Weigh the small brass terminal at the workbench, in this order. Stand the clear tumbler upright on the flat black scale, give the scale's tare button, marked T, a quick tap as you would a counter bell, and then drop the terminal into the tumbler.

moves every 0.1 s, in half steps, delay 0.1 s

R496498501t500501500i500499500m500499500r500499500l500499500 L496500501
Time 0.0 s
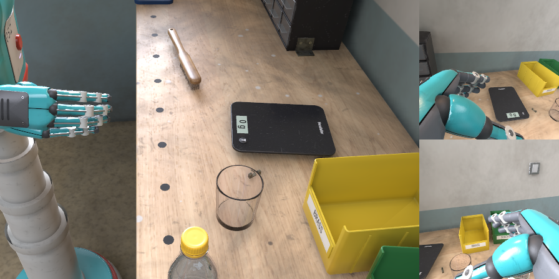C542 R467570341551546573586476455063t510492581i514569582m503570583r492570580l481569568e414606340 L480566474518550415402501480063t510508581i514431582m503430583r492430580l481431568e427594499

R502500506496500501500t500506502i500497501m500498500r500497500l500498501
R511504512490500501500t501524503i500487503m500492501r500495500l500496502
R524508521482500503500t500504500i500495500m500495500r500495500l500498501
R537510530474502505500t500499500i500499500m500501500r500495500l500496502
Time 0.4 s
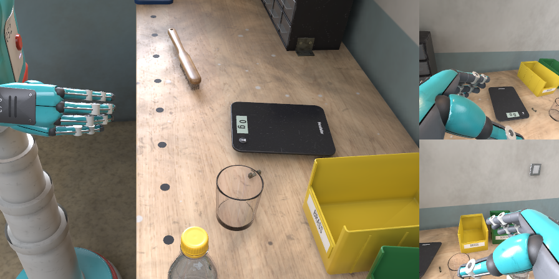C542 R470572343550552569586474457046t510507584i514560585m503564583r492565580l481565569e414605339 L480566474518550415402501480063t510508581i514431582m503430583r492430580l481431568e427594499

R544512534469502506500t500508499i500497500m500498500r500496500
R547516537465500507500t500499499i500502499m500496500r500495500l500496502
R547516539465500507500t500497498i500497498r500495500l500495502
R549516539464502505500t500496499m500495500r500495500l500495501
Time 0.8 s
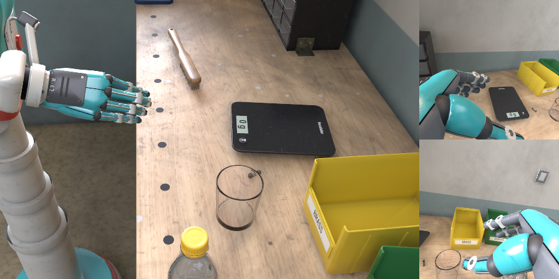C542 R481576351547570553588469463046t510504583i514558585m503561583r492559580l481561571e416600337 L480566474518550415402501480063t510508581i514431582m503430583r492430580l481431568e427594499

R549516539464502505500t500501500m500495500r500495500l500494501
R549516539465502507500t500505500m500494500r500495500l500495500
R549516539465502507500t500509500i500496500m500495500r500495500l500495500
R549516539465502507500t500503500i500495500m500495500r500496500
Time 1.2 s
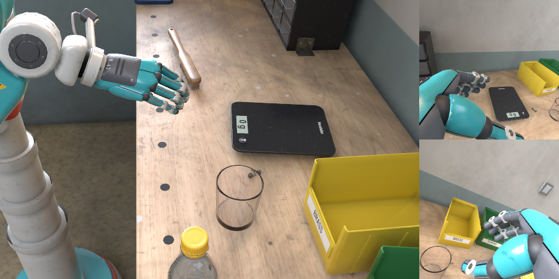C542 R492580358544584532589465471037t510508582i514555583m503555583r492553580l481553572e420587333 L480566474518550415402501480063t510508581i514431582m503430583r492430580l481431568e427594499

R547516539466502505500t500503500i500495500m500495500
R547516537466502505500t500508498i500496499m500496499e536366520
R544516536465500507500t502524493i500488498m500493498e548376541
R545516538467500507500t500508498i500495499m500497499
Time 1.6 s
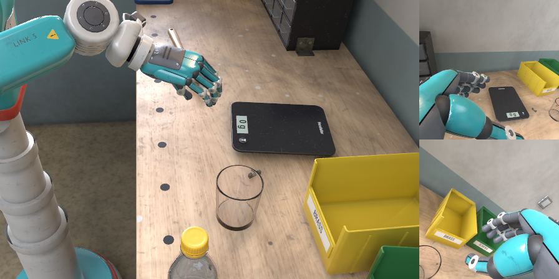C542 R503584365540591508590463480018t510519581i514547582m503548582r492550580l481552572e427561336 L480566474518550415402501480063t510508581i514431582m503430583r492430580l481431568e427594499

R537512532474500505500t499493502i500503501m500501501
R525508525482500503500t499487503m500503501
R512504513488500501500
L496498499
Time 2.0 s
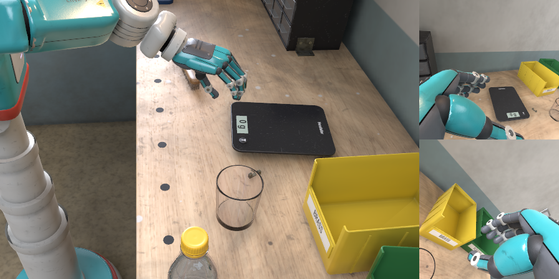C542 R510586370537593494591462485026t510513582i514549583m503549583r492550580l481552572e435552345 L480566474518550415402501480063t510508581i514431582m503430583r492430580l481431568e427594499

hold
hold
hold
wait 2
R494498500
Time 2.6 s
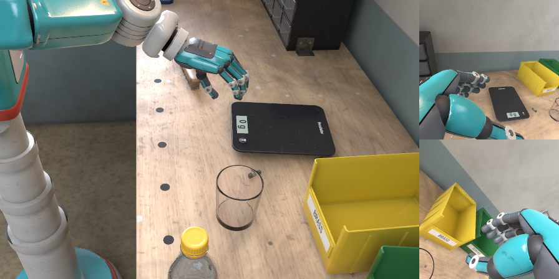C542 R510586370537593494591462485027t510512582i514550583m503550583r492550580l481552572e435552345 L480566474518550415402501480063t510508581i514431582m503430583r492430580l481431568e427594499

hold
hold
hold
hold
R496506501e505506505 L498508501e500506500
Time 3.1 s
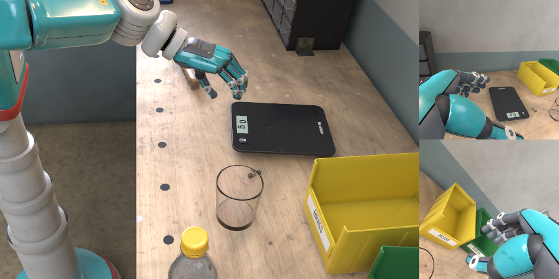C542 R510586370537593494591462485027t510512582i514550583m503550583r492550580l481552572e435552345 L480566474518550415402501480063t510508581i514431582m503430583r492430580l481431568e427594499

R496520501e505518505 L498522501e499520504
R496536501e505534505 L498536499e499534504
R498546501e507542502 L498546499e497544505
R498552499e509544502 L496552501e495548505
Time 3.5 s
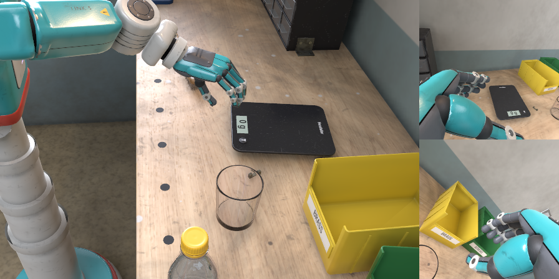C542 R509592370537593494592462485027t510512582i514550583m503550583r492550580l481552572e436559345 L480572474518550415402501480063t510508581i514431582m503430583r492430580l481431568e426601501

R496548499e507542502 L496548501e497544505
R496544499e507542502 L496544501e499542504
R498538499e505540503 L496538499e503538503
R498538501e507542502 L498540499e503540503
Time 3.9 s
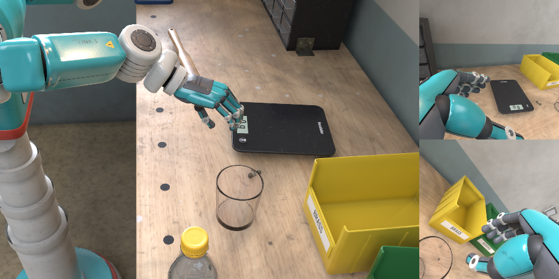C542 R510603370537593494591462485027t510512582i514550583m503550583r492550580l481552572e436568344 L480582474518550415402501480063t510508581i514431582m503430583r492430580l481431568e425610502

R496538501e507542502 L498540501e503540503
R496540499e504542501 L498540501e503540503
R496540499e505542503 L496540499e501540504
R496540501e507542502 L496540499e501540504
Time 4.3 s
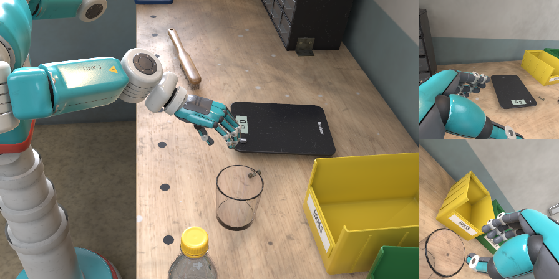C542 R510612370537593494591462485027t510512582i514550583m503550583r492550580l481552572e436578344 L480591474518550415402501480063t510508581i514431582m503430583r492430580l481431568e425619503

R496536501e505540503 L496536501e503536503
R496526499e503536503 L496526501e505530505
R496512499e503522503 L496514499e503516503
L496502499
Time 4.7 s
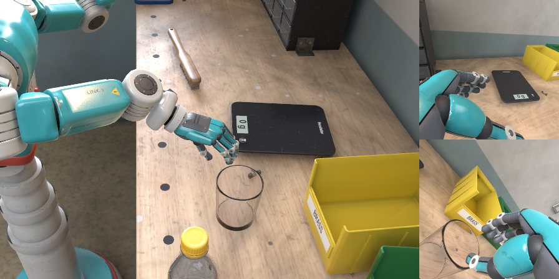C542 R509619370537593494592463485027t510512582i514550583m503550583r492550580l481552572e436585343 L480598474518550415402501480063t510508581i514431582m503430583r492430580l481431568e425625504

hold
hold
hold
hold
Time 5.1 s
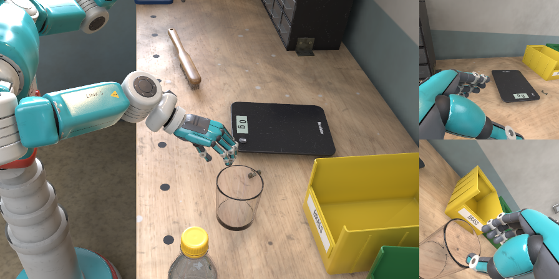C542 R509619370537593494591462485027t510512582i514550583m503550583r492550580l481552572e436585343 L480598474518550415402501480063t510508581i514431582m503430583r492430580l481431568e425625504

R497498497
R495494487500502500500
R492490471499506498500
R491488457499510496500e484508488
R487488443497512497500e477510483
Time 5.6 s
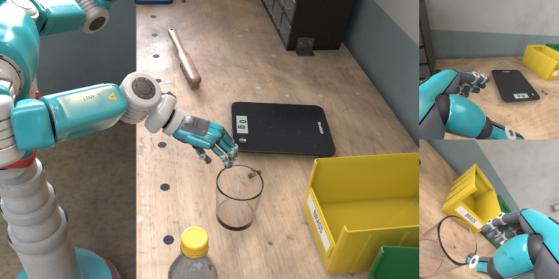C542 R509617366538592492591462483027t510512582i514550583m503550583r492550580l481552572e433587341 L480598474518550415402501480063t510508581i514431582m503430583r492430580l481431568e425625504

R481488435499512496500e472516480
R479492433501512498500
R478500438502510499500
R478510448504506501500e480544480
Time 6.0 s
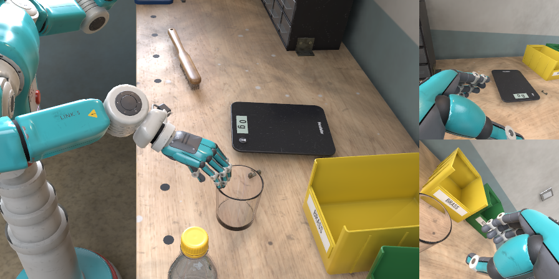C542 R506616353539592489588460475027t510512582i514550583m503550583r492550580l481552572e426594336 L479598474518550415402501480063t510508581i514431582m503430583r492430580l481431568e425625504

R481518466507502502500e486546485
R486522485507496504500e495554489
R495524505505488505500e507556494
R502522524503482503500e519554501 Le502500499
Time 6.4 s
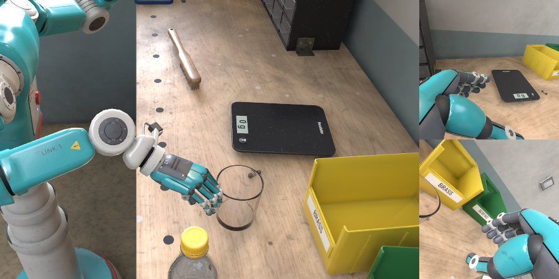C542 R503620347536593494589463474027t510512582i514550583m503550583r492550580l481552572e425604333 L480598474518550415402501480063t510508581i514431582m503430583r492430580l481431568e425625504

R508516539502478501500e529554507
R512508553500474500500e537546513
R513502559498472499500e539534517
R513494559495472497500e538528519
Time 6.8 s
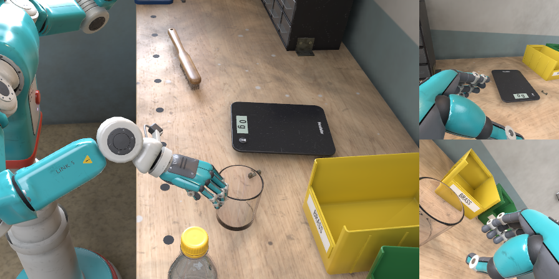C542 R506623356536593501593465489027t510512582i514550583m503550583r492550580l481552572e431613335 L480598474518550415402501480063t510508581i514431582m503430583r492430580l481431568e425625504

R510488553495476497500e536520520
R507490544495482497500e531508517
R504492530495486497500
R500494516
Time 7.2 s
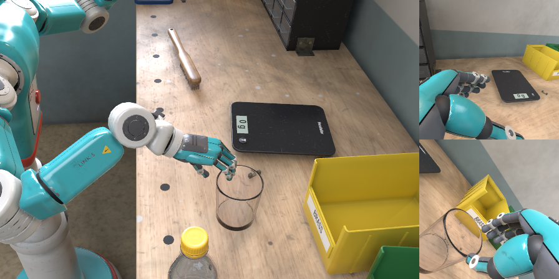C542 R509621367537593503593463506027t510512582i514550583m503550583r492550580l481552572e436615338 L480598474518550415402501480063t510508581i514431582m503430583r492430580l481431568e425625504

R498496507
R496498501500500500500
hold
hold
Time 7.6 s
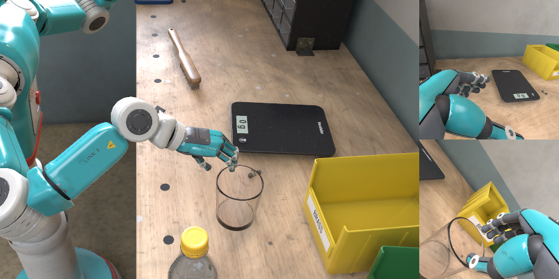C542 R509621368537593503592463508027t510512582i514550583m503550583r492550580l481552572e437615338 L480598474518550415402501480063t510508581i514431582m503430583r492430580l481431568e425625504

R498512501
R498526501
R498538499
R498542499
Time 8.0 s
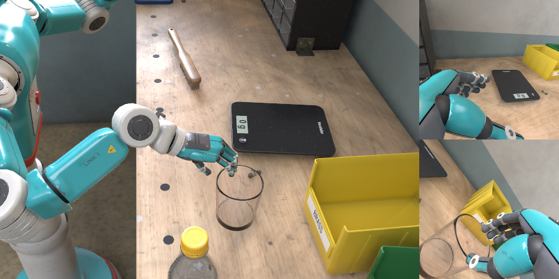C542 R509626368537593503592463508027t510512582i514550583m503550583r492550580l481552572e436616338 L480598474518550415402501480063t510508581i514431582m503430583r492430580l481431568e425625504

R498540501
R498536501
R496530501
R496522501
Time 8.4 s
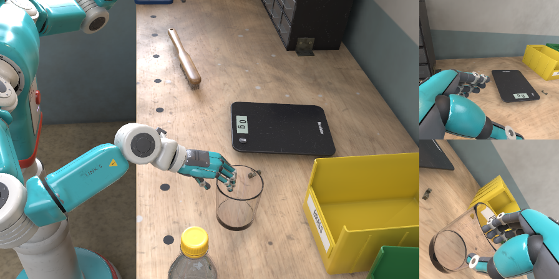C542 R509634368537593503592463508027t510512582i514550583m503550583r492550580l481552572e434617337 L480598474518550415402501480063t510508581i514431582m503430583r492430580l481431568e425625504

R496512499
hold
hold
Rt500505500i500494500m500495500r500495500l500495500
hold
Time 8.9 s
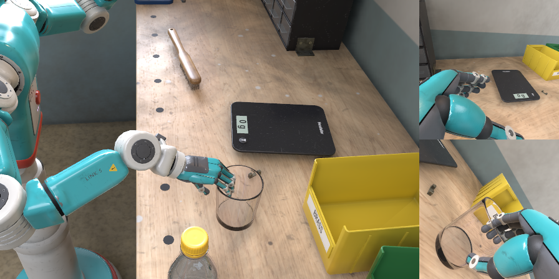C542 R509635368537593503592463508027t510512582i514549583m503549583r492550580l481551572e434617337 L480598474518550415402501480063t510508581i514431582m503430583r492430580l481431568e425625504

R498498501i500494500m500495500r500495500l500495500
Rt500504500i500494500m500495500r500495500l500495500
Ri500494500m500495500r500495500l500495500
Rt500503500i500494500m500495500r500495500l500494500
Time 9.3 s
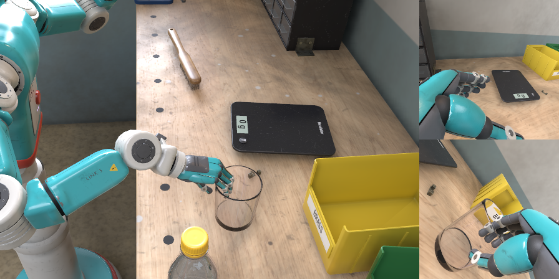C542 R509635368537593503592463508014t510518582i514541583m503542583r492543580l481545572e434617337 L480598474518550415402501480063t510508581i514431582m503430583r492430580l481431568e425625504

Rt500504500i500494500m500495500r500495500l500494500
Rt500504500i500494499m500495500r500495500l501494500
Rt500499500i500495499m500495500r500495500l501500500
Rt500502499i500497499m500498499r500493500l500499500
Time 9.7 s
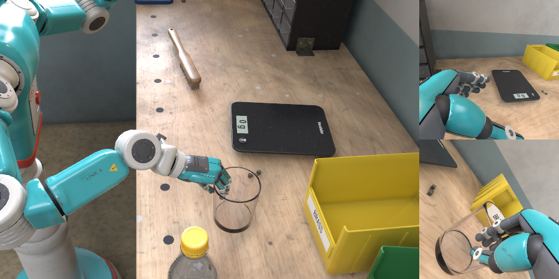C542 R509635368537593503592463508006t510520582i514535583m503536583r492537580l482538572e434617337 L480598474518550415402501480063t510508581i514431582m503430583r492430580l481431568e425625504

Rt501511497i499494498r500493500l500499499
Rt502517494i499492497m500498498
hold
Rt501516494r501497498
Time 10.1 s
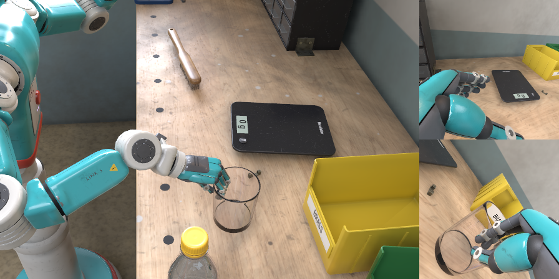C542 R509635368537593503593463508002t511521582i513534583m503534581r491531581l482538572e434617337 L480598474518550415402501480063t510508581i514431582m503430583r492430580l481431568e425625504

Rt500515495i500492497r501496498
hold
hold
R496482501
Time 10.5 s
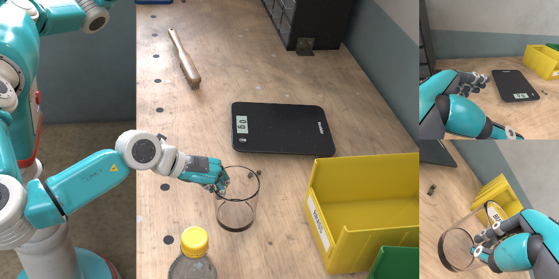C542 R509635368537593503593463508002t511521582i515533583m503533581r491530581l482538572e434617337 L480598474518550415402501480063t510508581i514431582m503430583r492430580l481431568e425625504

R499464504
R505444519499498498500t499517494
R512432538499496498500t500518493
R522448562499492498500t500521491i498491496m500499500
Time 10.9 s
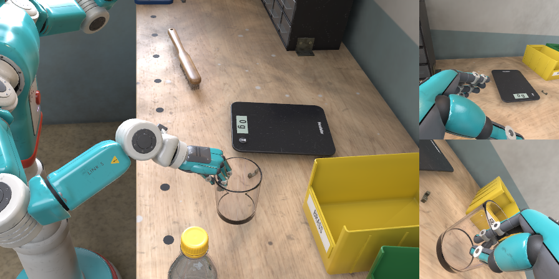C542 R511627370537593504592463509002t511521582i515533583m503533581r491530581l482538572e439618340 L480598474518550415402501480063t510508581i514431582m503430583r492430580l481431568e425625504

R530474583499490498500r501496498
R535492594499490498500
R535496596499490498500i499490495
R535498594501492498500
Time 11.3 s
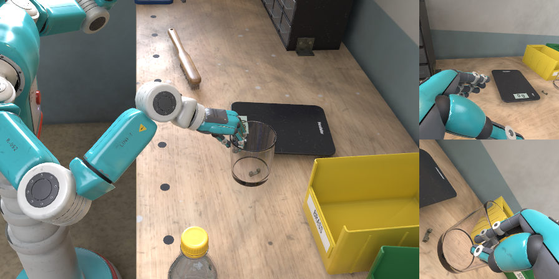C542 R518622388537593506591462515001t511522582i514533583m503532581r491530581l482538572e453621354 L480598474518550415402501480063t510508581i514431582m503430583r492430580l481431568e425625504

R534498592501494498500
R534498592499492498500
R534500592499490498500
R533502588501490498500t499518492i502489495m500499499
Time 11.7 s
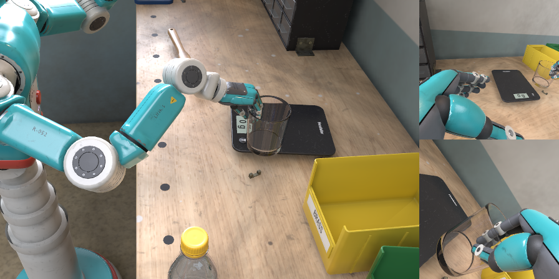C542 R526623409537593508590462521000t511523582i511533582m503532581r491530581l481537572e462620371 L480598474518550415402501480063t510508581i514431582m503430583r492430580l481431568e425625504

R529504579501490498500
R521504558501492498500
R511504536499494498500
R504500515
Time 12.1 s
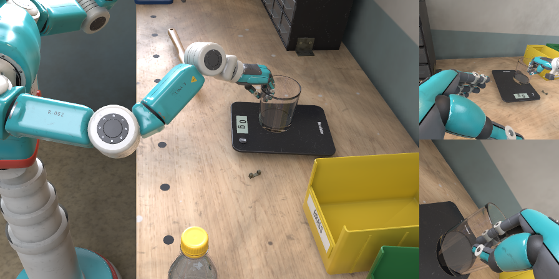C542 R533624424537592511588461526000t511523582i512533582m503532580r491530581l482537572e464617384 L480598474518550415402501480063t510508581i514431582m503430583r492430580l481431568e425625504

hold
hold
Rt498518492r502495497
hold
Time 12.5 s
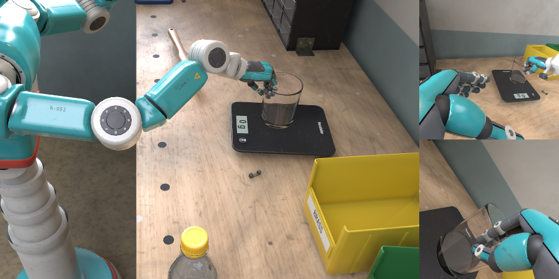C542 R534624426537592511588461527000t511523582i512533582m503532580r491530581l482537572e465617385 L480598474518550415402501480063t510508581i514431582m503430583r492430580l481431568e425625504

hold
R495498495
hold
R495498495
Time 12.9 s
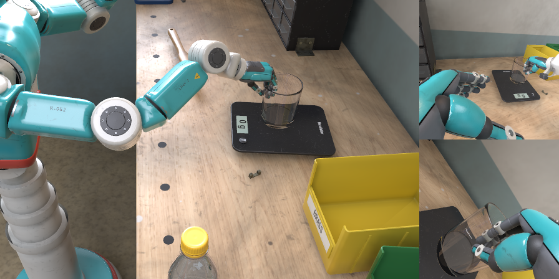C542 R534624425537592511588461527000t510523582i512533582m503532580r492530581l482538572e465617384 L480598474518550415402501480063t510508581i514431582m503430583r492430580l481431568e425625504

hold
Rt497518492r501496498
hold
R498504499
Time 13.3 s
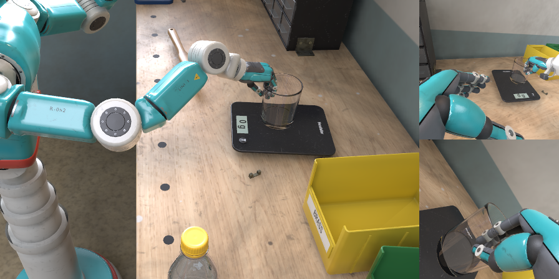C542 R534624425537592511588461527000t510523582i512533582m503532581r492530581l482538572e465617384 L480598474518550415402501480063t510508581i514431582m503430583r492430580l481431568e425625504

R498514501
R496520501
R496518499
R496516499
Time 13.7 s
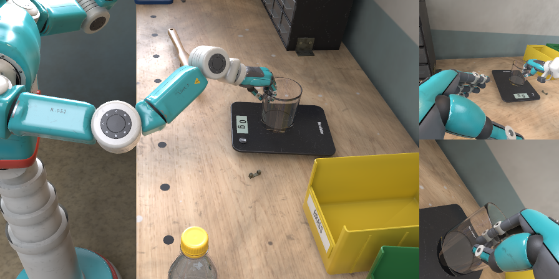C542 R534628426537592511588461527000t510523582i512533582m503532581r492530581l482538572e464619384 L480598474518550415402501480063t510508581i514431582m503430583r492430580l481431568e425625504

R496514499
R496510499t498509497i501494498r500498499
R495504497t501500500i500499500m500499500r500499500
Rt500498500i499502500m500502500r500502500l500502500
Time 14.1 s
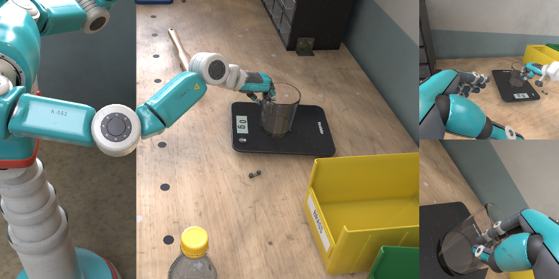C542 R534631426537592511588461527002t510521582i512534583m503532581r491530581l482538572e464621384 L479598474518550415402501480063t510508581i514431582m503430583r492430580l481431568e425625504

Rt500497499i499504499m500505500r501504500l500503500
R497500497t499491499i499513499m500513501r501513499l500509500
Ri501513500m500513502r500515500l500509501
Rt500496500r500510500l500507500
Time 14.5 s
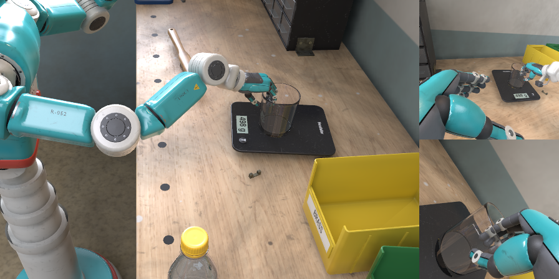C542 R534631426537592511588461527020t510514581i511545582m502543582r492542581l482546572e464621384 L480598474518550415402501480063t510508581i514431582m503430583r492430580l481431568e425625504

Rt500500501i502503501m500504501r500507500l500504500
Ri502501500
Rm500501500
Ri501500500
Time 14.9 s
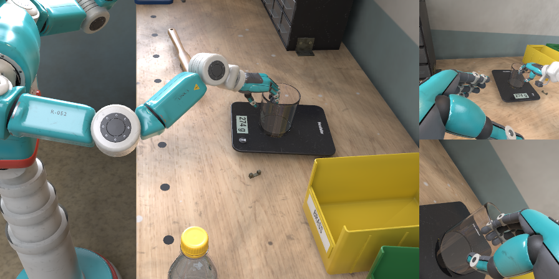C542 R534631426537592511588461527024t510513582i513548583m502547583r492548581l481550572e464621384 L480598474518550415402501480063t510508581i514431582m503430583r492430580l481431568e425625504

hold
hold
R495482497
R495464495
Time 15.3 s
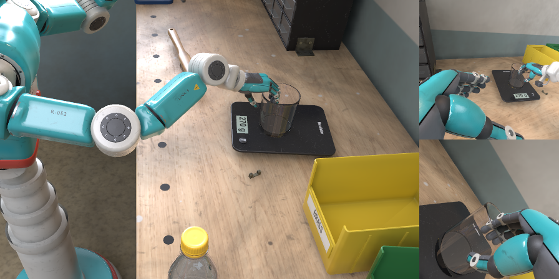C542 R534630426537592511588461527024t510513582i514548583m502547582r492548581l481550572e464620384 L480598474518550415402501480063t510508581i514431582m503430583r492430580l481431568e425625504

R484450486e503474487
R472448470501502498500
R456474449501504498500
R447510437501506498500
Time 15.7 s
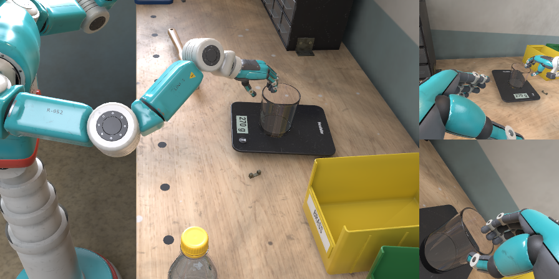C542 R529621420539592511588460526024t510513582i514548583m502547582r492549581l481550572e464618377 L479598474518550415402501480063t510508581i514431582m503430583r492430580l481431568e425625504

R458546449501506498500
R478566471501506498500
R492560486501504498500
R496540493
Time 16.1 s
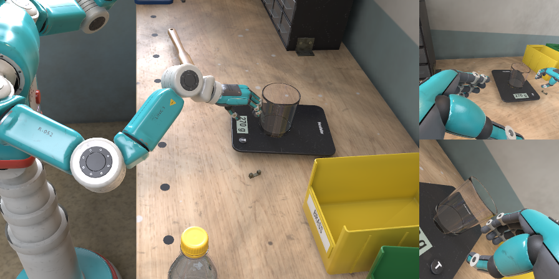C542 R523633412541591510588458522024t510513582i514548583m502547582r492549581l481550572e459627367 L480598474518550415402501480063t510508581i514431582m503430583r492430580l481431568e425625504

R498520499500502500500
R498506499
hold
hold
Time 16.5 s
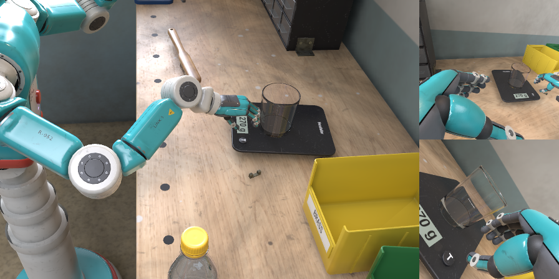C542 R523635412541591510588458521024t510513582i514548583m502547582r492549581l481550572e458628367 L480598474518550415402501480063t510508581i514431582m503430583r492430580l481431568e425625504

hold
hold
R498498501
hold
hold
R498498499
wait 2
Rt503502500i500503500m500501500
Rt519510498i501515499m500509502r499503500
